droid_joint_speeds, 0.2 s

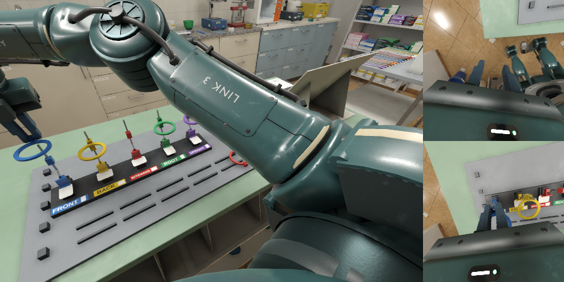R joints 111 -9 -118 39 -62 82 50, 613 15 205, 20 -3 -98, -13 -99 1, 11. L joints 119 66 -93 118 112 -105 25, 360 280 249, 0 0 -100, -50 -87 0, 40. Torso joints 367. Base. Head -43 40. Camera 91 -58 465, 56 -52 -64, -68 -73 0

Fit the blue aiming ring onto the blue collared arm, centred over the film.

[-0.05, -0.06, -0.03, -0.08, -0.02, -0.03, 0.15, 1.00, 0.00, 0.01, 0.00, 0.00, 0.00, 0.00, 0.00, 0.63, 0.000, 0.000, 0.000, 0.00, 0.00, 0.00]
